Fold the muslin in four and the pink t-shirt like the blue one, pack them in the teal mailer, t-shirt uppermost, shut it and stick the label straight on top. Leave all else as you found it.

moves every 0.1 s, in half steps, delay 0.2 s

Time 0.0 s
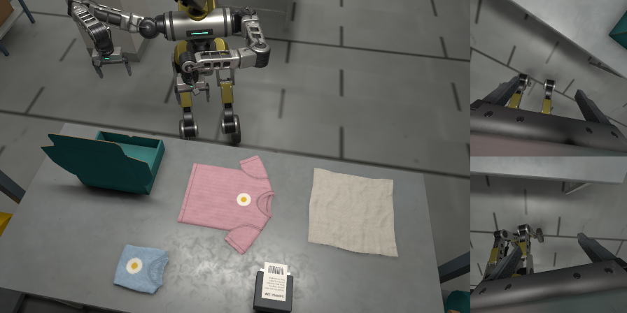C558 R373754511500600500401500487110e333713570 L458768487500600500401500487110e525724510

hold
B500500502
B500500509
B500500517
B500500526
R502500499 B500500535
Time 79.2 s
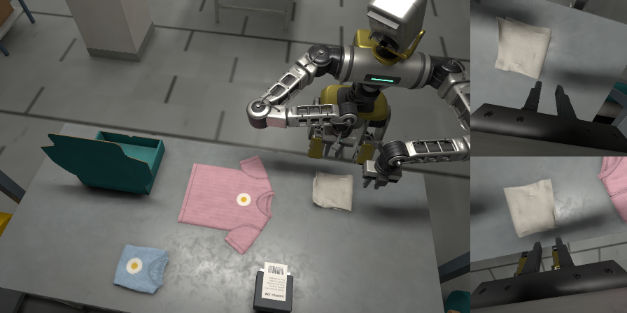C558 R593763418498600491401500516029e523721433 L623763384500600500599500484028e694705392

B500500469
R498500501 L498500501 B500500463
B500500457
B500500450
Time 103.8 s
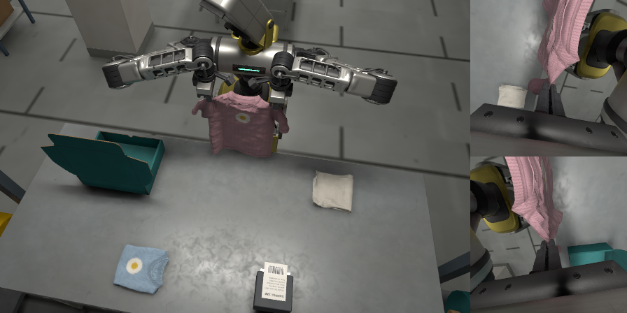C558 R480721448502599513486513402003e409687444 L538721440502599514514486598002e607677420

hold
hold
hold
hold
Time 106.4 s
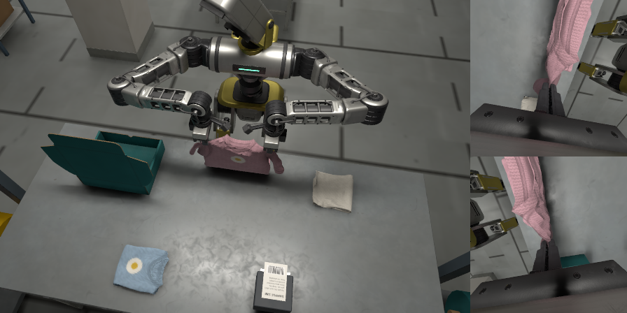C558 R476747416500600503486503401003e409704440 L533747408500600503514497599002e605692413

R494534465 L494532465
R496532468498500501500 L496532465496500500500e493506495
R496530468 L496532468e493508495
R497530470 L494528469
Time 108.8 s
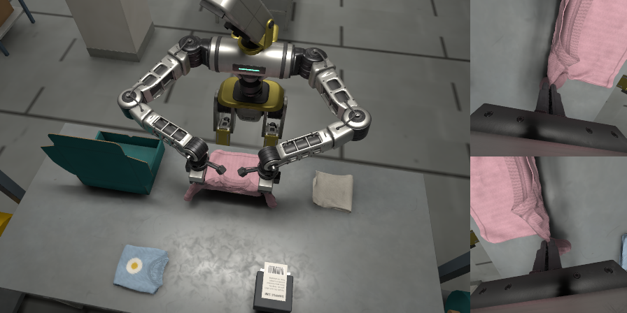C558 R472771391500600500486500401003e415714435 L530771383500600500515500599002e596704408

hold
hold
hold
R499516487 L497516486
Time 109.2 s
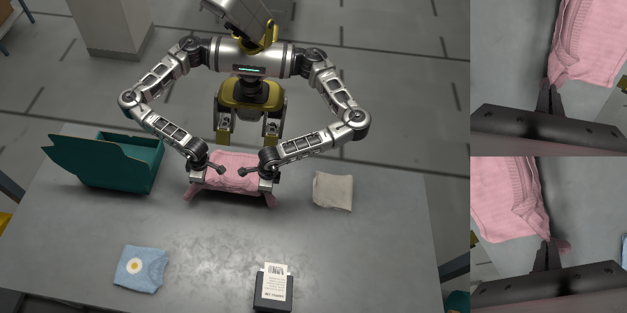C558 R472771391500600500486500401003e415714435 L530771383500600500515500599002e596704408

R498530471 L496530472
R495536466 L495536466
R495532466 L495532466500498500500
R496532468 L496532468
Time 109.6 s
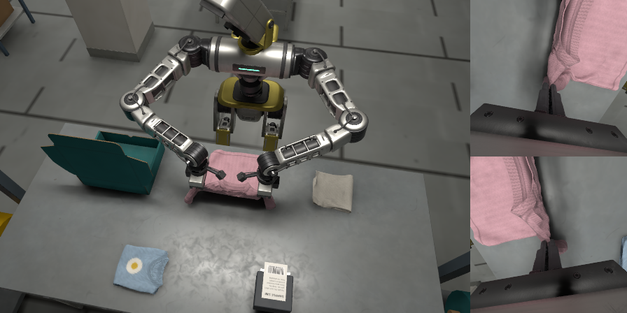C558 R471776386500600500486500401003e418716434 L529776378500600500515500599002e594707407

R495532471 L496532468
R495530471 L495530471
R496530472500498500500 L496528472500500500500
R497528474 L497528474
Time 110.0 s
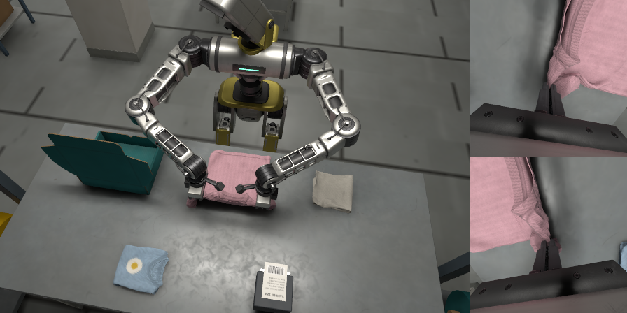C558 R470783380500600500486500401003e421719432 L528783372500600500514500599002e589711406

R497528474502500499500 L497528474503500501500
R498528476 L495528475
R496526477503500501500 L496526477502500499500
R496524477503500501500 L497524479502500499500
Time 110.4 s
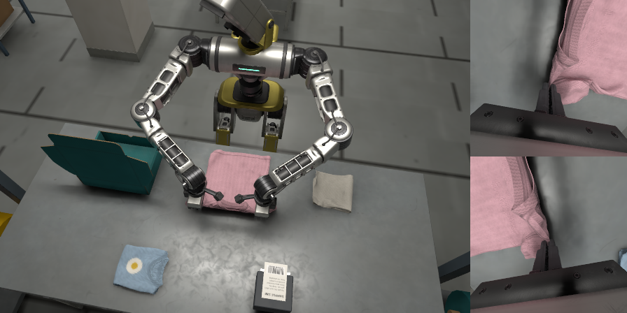C558 R470789375500600502486502401003e425721430 L527789367500600502514498599002e585714406

R497524479 L497524479504500500500
R498522480502500499500 L497522479
R496520481504500500500 L496520481503500498500
R497518483504500500500 L499518482503500498500
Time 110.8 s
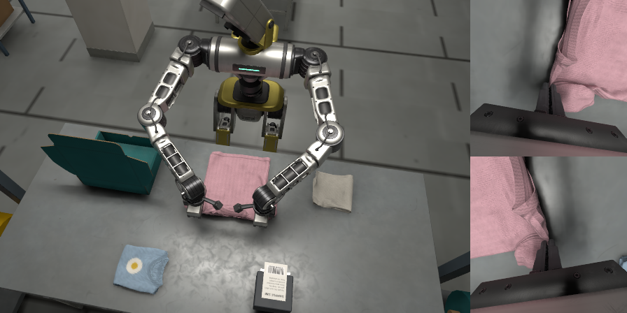C558 R469795370500600504486504401003e432725428 L526795362500600505514495599002e578719405

R498516485504500500500 L498516485504500500500
R500510491 L500510491
hold
L500500500
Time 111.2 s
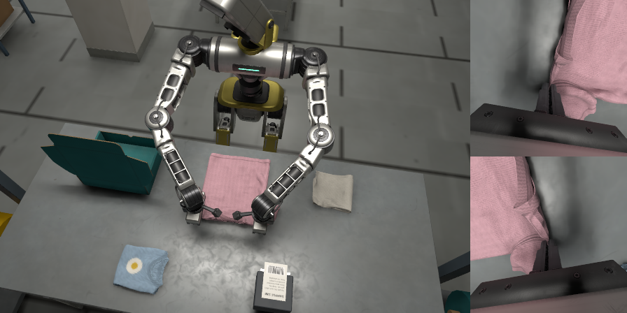C558 R469798367501600507486507401003e438726426 L526798359501600508514492599002e572722406

hold
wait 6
R499500498496500500506 L499500498496500500506
R498500497493500500512 L499500498494500501511e511490499
R498500497491500500500 L499500498491500500500
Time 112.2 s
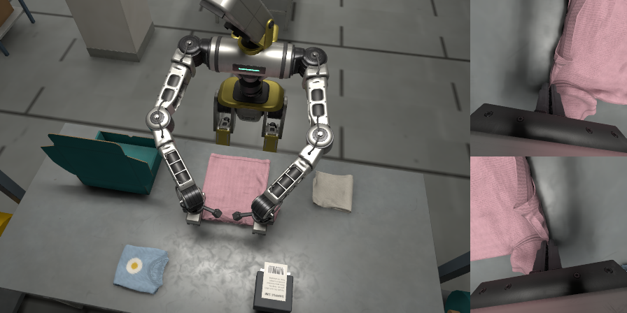C558 R469798367501600507486507401003e437726426 L526798359501600507514493599002e572722406

R501500497492500502507 L500500496491498500507
R498500497492500502500 L500500496492500502500
R497500495491500500507 L500500496492500502507
R499500494493500500500 L500500496491500500500
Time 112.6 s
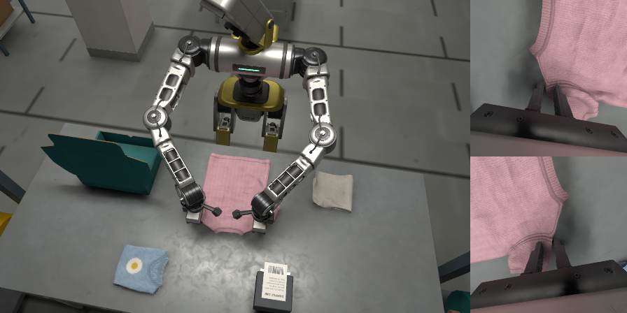C558 R469798366500600501486501401022e434726427 L526798358500600501513499599020e575720405

R499500494494500501500 L499500494491500500500
R498500492489500501500e489492501 L499500489489500501500
R498500488487500501500 L498500488488500502500
R497498483485500502500 L497500483488500502500
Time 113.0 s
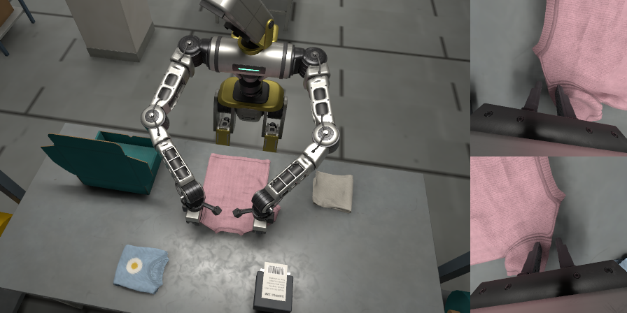C558 R468798365499600495486494401029e432726428 L526798357499600494514506599027e578720405

R497498479486500503500 L497500479487500501500
R495500475488500502500 L498500476485500502500
R494500473487500501500 L497498474486500503500
R496500477485500502500 L500498475488500502500
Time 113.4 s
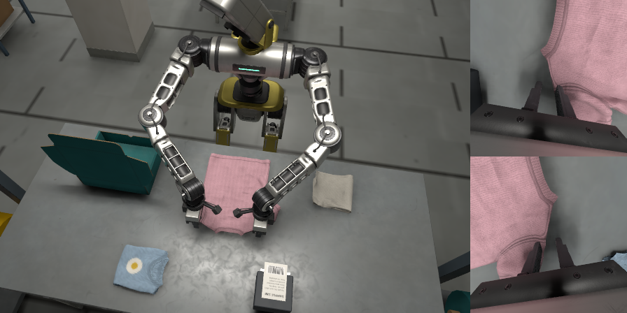C558 R467798361498599484486484402029e431725428 L525798353498599484513516598027e578719405

R495498480485500502500 L497500479487500501500
R496498484488500502500 L498500485485500502500
R496498489488500502500 L500498488488500502500
R500494493 L502492492
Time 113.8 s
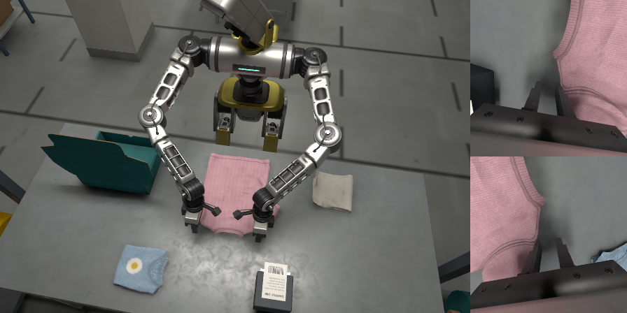C558 R467797356497597475486475404029e430726429 L525798348497597475513525596027e578720405

R502490499500500500503 L502488499498500501503
R503478501 L503478501502500499500
R501468502503500501500 L505468501e508476498
R502456503 L504458502502500499500e507470496
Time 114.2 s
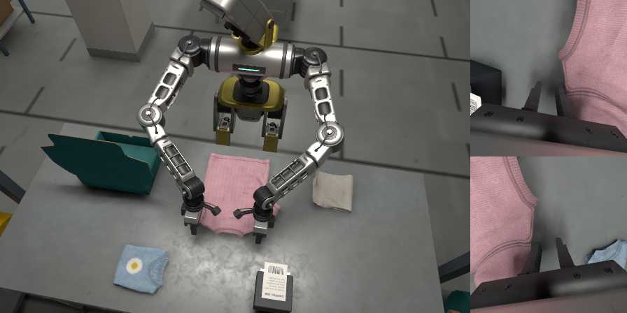C558 R466796355496595470487470406032e429725429 L525796347496595470513530594030e581718405

R505450504503500498500 L506450503503500501500
R505442504503500498500 L507444505504500500500
R504440507 L506438506504500500503
R505434509503500501503 L505434509
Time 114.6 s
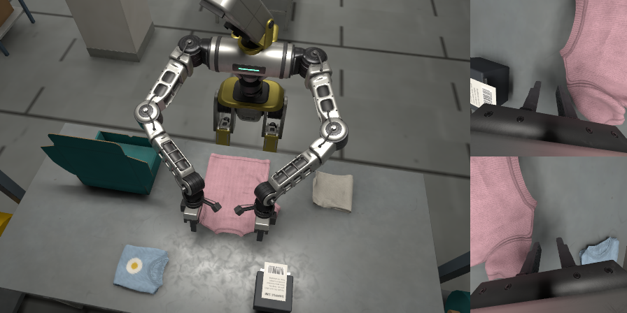C558 R467786355496596472486472405032e427720429 L526786347496596472513529595030e584712405

R506436510504500500500 L508438509502500499500
R504460507e494474501 L506460506
L502486503502500499500
hold
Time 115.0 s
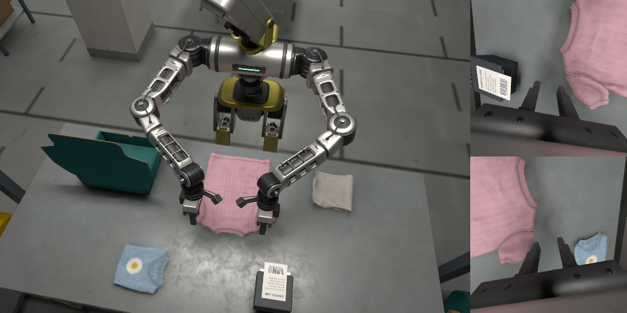C558 R468772357497596474487474404035e426713428 L528773349496596473513527595033e587706405

hold
R500500500
hold
hold
R516500528501510497500 L506502506502510499500
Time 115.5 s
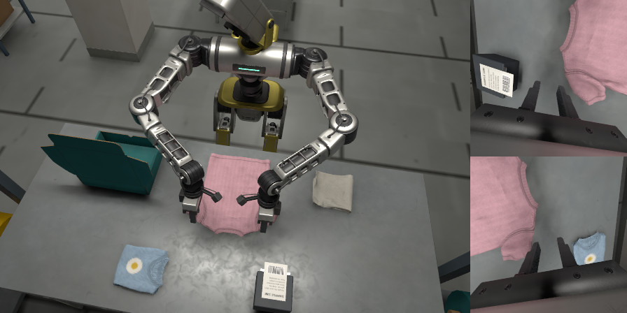C558 R468772357496597474487474404035e426713428 L528772349497597474513526596033e587706405

R533500557502522496500 L513504511504522495503
R539500568504526495500 L517504513504526495500
R539500565504526495500e495502503 L517506513504526495500e516494504
R538502563506526494500e497500502 L514508513505526497500
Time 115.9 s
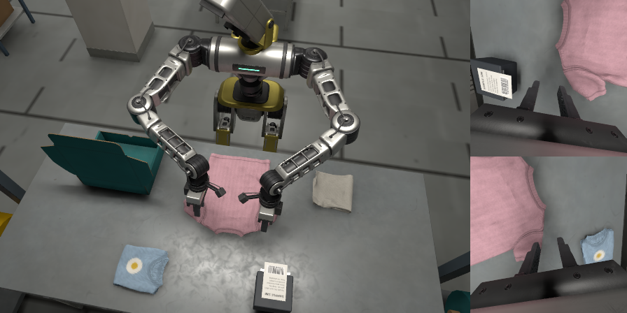C558 R473772365496597476477475406035e424713429 L529773351496597476524524594036e588706406

R540502562506526494500 L514506513506526494500
R541502560504526495500 L514508513506526494500
R543502559504526495500 L512508514504526495500
R540502558506526494500 L512510514505524497500
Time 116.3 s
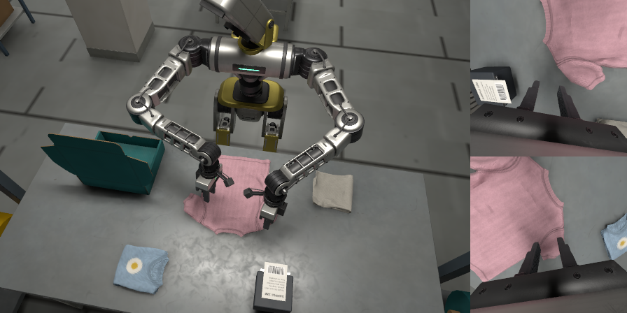C558 R482772380495598480456480413035e424714430 L533774354495598481545519588036e592706407

R541502555506526494497 L512510514504524495503
R541502552504526495497 L511510512504526495500
R542502550504526495497 L511510512504526495500
R541502548504526495500 L510512513506526494500
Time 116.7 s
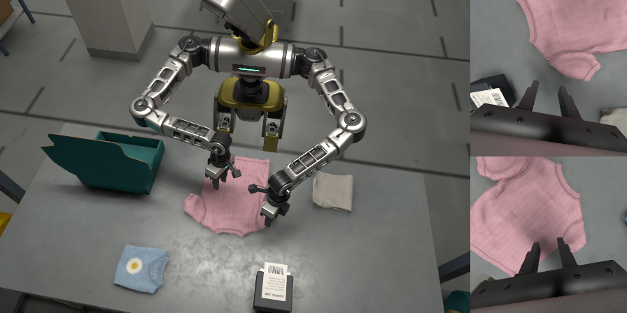C558 R490773391495599484441484421035e426716429 L535776356495599485559515579039e594706407

R541502548504524495500 L510512513506526494500
R542502545504524495500e528508489 L508512514504526495500
R541502543506526494500e526506490 L507512512505526497500
R542504541504528495500 L507512512503526498500
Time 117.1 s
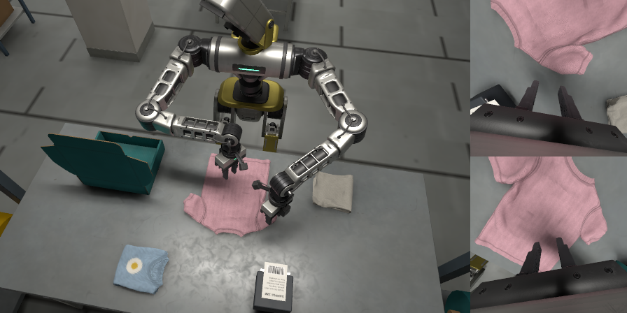C558 R500773403496599488425489435032e432719426 L538779360497599490576509565039e595708408

R541508539503530498500 L504512511502528499500
R542512538503530501500 L504514511502530499500
R543516535503530501500 L504516511502530499500e503500501
R543522535503530498500 L504516511502530499500
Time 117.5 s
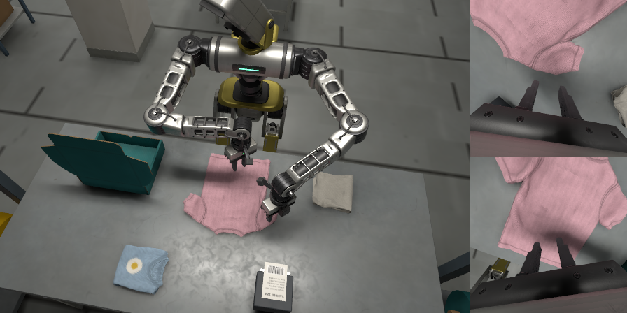C558 R508774411496600491414492450032e437721425 L539781362496600493586507550039e596709408

R542526534503530498500 L504516511503530501500
R542528534503530498500 L504520511503528501500
R544530533502530499500 L503520510502528499500
R543534531502530499500 L502522512502530499500
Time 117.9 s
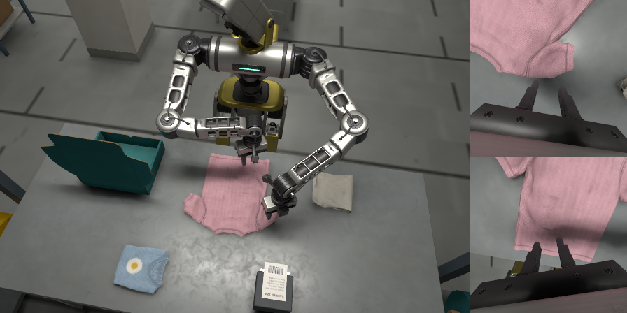C558 R518780419495600495404494473032e449727423 L540785365495600496596506527039e598710409

R544536528502530499500 L502522512502530499500
R545538527503528498500 L503522510502530499500
R546540524503528498500 L501522511503530501500
R545542523502530499500 L501524511503530501500
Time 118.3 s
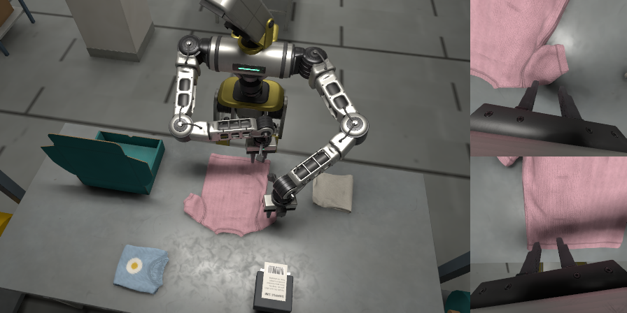C558 R526787425494600497400494493032e456733424 L540790367495600498600505508039e598712409

R541538520502528499500 L503522510502526499500
R526524513502518499500 L501514506502516499500
R509508504 L499504503500506500500
hold
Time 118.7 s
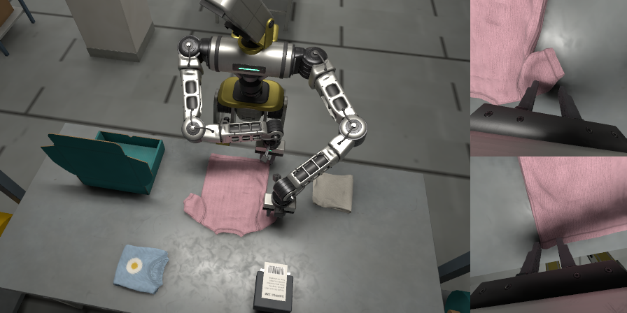C558 R536795429495600501401494513032e466739427 L541794369495600501599505487039e598715409

hold
R503508501500498500500 L501510497
R504516500500498500497 L498518497501500502497
R505520501 L499524498500500504500
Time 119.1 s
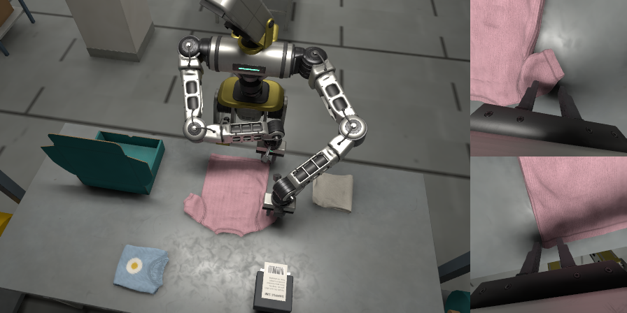C558 R536796430495600501401495514032e467740428 L541795369495600501599505486039e598716409

R505520501 L499522498
L499514498
R500504500
hold
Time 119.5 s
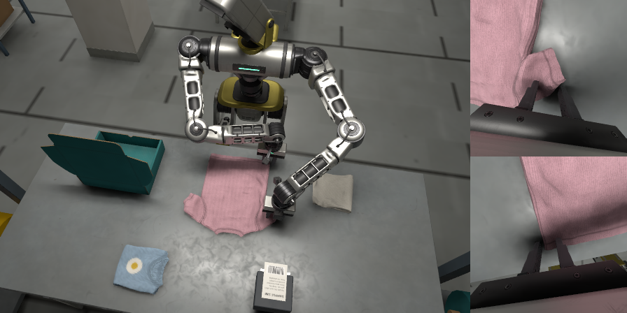C558 R537800430495600501401495514029e468742429 L540799368493600501599507486039e597718410

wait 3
R500502500 L500502500
R500504500 L500504500
R500506500 L500506500
R500506500
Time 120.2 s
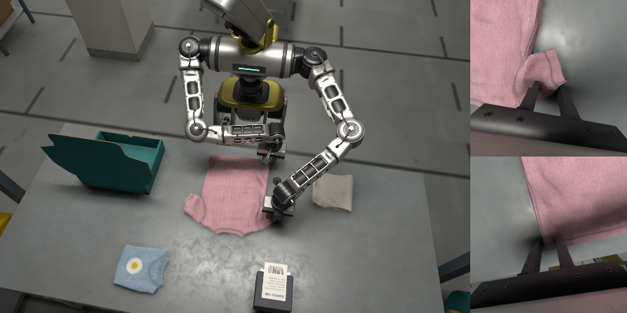C558 R537800430495600501401495514029e468742429 L540800368493600501599507486036e597719409

R500506500 L500504500
R500506500 L500504500
R499508498 L500506500
hold
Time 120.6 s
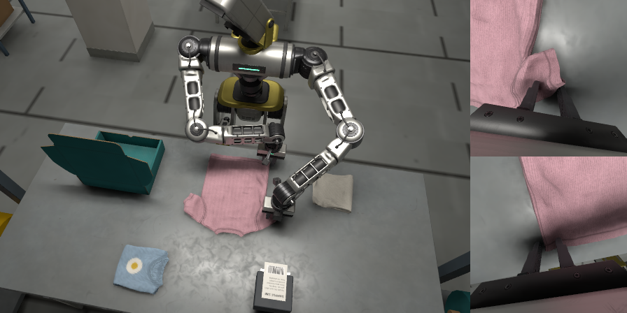C558 R537801430495600501401495514029e468742429 L540801368493600501599507486036e597719409

L500506500
R500506500 L500508500
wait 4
R497506499500500500497 L498506501501500502496
L496506500
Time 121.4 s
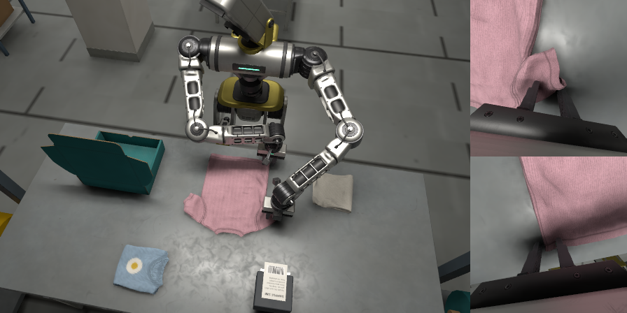C558 R537801430494600501401494514029e468742429 L540801368494600501599506486036e596719409

R496506500500500500496 L494506501501500502495
L492508502
R495508499500500500496 L492506502499500503494
R493508500 L489506501
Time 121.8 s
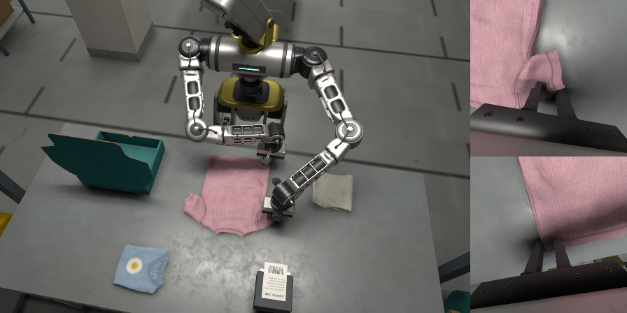C558 R537801430494600500401494513022e468742429 L540801368494600501599507486028e596719409

R493506500501500502497 L492506502502500503496
R493506500 L489508501
R494508501501500502496 L492506502501500502494
R493506500 L489506501
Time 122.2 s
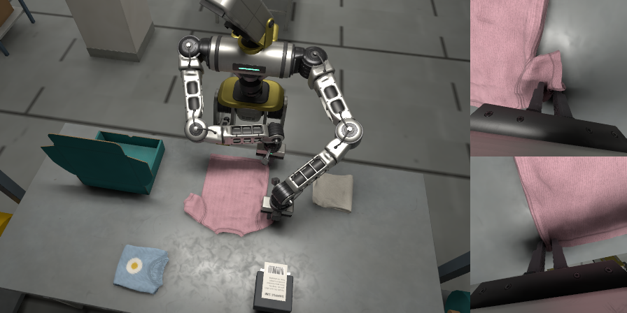C558 R536801430494600501401494513015e467742429 L539801369492600501599508487019e596719409

R493506500501500502497 L494506501501500502497
R493508500 L494506501
R494508501499500503497 L494508501500500504497
R491506500 L494508501
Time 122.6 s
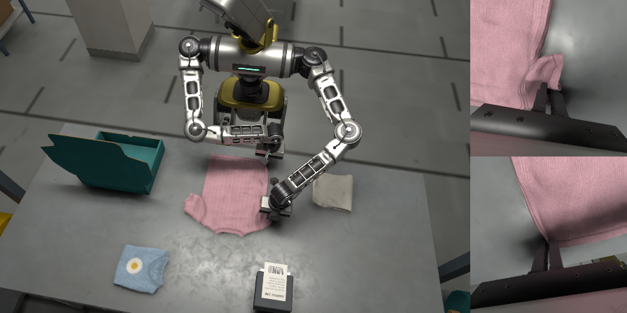C558 R535801430493600501401493513006e467742429 L537801369491600501599509487010e595720409

R493508500502500503500 L495508503
R493508500 L494506501501500502500
L494506501
R496506500499500503500
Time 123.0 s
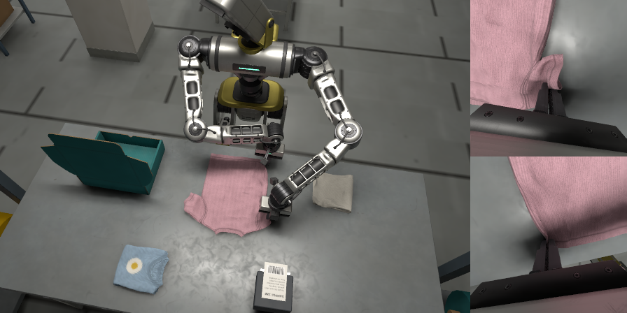C558 R534801430491600501401491513003e467742429 L536801369489599501598511486005e595720409

R496506500
hold
R497508499
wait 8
R496504500501500497500 L499502503502500499500
R496500500501502497500 L497496502501500497500
